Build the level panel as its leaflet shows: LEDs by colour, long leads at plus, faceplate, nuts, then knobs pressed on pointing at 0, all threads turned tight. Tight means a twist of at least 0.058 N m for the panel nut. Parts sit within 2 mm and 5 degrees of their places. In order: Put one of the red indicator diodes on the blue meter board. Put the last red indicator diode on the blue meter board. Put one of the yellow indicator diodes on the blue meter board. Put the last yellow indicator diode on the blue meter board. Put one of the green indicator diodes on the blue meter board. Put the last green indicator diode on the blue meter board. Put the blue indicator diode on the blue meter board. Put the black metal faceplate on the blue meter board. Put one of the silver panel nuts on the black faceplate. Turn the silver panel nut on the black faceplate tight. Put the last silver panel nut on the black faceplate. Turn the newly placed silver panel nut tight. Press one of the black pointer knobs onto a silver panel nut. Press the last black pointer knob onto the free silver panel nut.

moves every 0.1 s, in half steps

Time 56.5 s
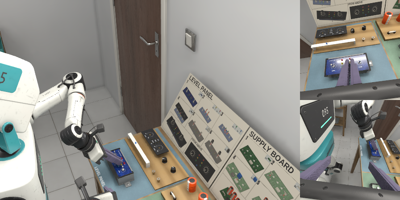C535 R444719430470561573593500538128e453739338 L465748496556578527542501409004e417690552

L500510500499500498500
L500508500
L500506500
L500502500
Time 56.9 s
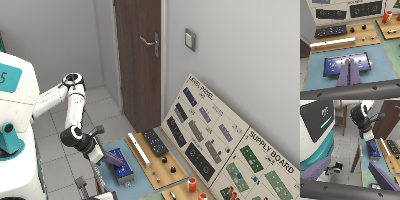C535 R444719430470561573593500538128e453739338 L465749496556578526542500409004e417691553

hold
hold
L500500500500500500507
hold
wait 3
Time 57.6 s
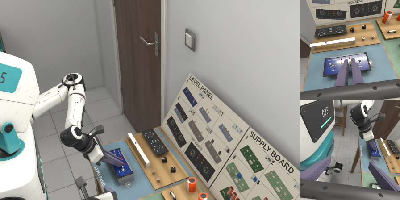C535 R444719430470561573593500538128e453739338 L465749496556578526542500409011e417691553

hold
L500494500
L500484500
L505472512e486478509
